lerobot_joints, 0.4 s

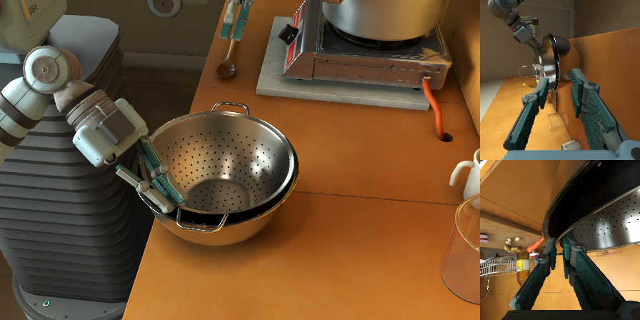R joints 21 60 127 36 -96 59, 448 -435 142, 68 -32 -65, 53 84 14, 8. L joints 56 -1 72 77 -106 36, 482 -8 194, -9 -94 -34, 0 34 -94, 32. Torso joints 332. Camera 605 -880 638, -9 73 -68, 99 12 0
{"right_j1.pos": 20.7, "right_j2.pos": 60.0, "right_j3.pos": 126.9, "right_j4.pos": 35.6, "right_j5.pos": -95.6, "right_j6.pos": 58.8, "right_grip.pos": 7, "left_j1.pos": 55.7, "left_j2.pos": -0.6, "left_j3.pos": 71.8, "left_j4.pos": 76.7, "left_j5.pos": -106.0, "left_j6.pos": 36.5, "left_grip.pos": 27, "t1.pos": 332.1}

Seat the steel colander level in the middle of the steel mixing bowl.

{"right_j1.pos": 21.0, "right_j2.pos": 59.1, "right_j3.pos": 126.6, "right_j4.pos": 35.3, "right_j5.pos": -96.5, "right_j6.pos": 56.9, "right_grip.pos": 0, "left_j1.pos": 56.1, "left_j2.pos": -0.2, "left_j3.pos": 71.0, "left_j4.pos": 77.4, "left_j5.pos": -106.3, "left_j6.pos": 36.2, "left_grip.pos": 27, "t1.pos": 331.9}
